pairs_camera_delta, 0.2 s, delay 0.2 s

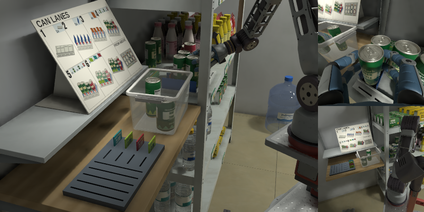R 150 -185 1437, -91 41 1, -18 -43 88, 49, tips 18 -32 146, 18 33 146, -18 33 146, -18 -32 146. Base. Camera 600, -1 -90 -44

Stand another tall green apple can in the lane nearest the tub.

position x=+0 y=+3 z=+1 grip=+5 thumb thumb_x=+0 thumb_y=-2 thumb_z=-1 index index_x=+0 index_y=+2 index_z=+0 middle middle_x=+0 middle_y=+3 middle_z=+0 ring ring_x=+0 ring_y=-3 ring_z=+0 | base forward=+0 left=+0 turn_left=+0.0
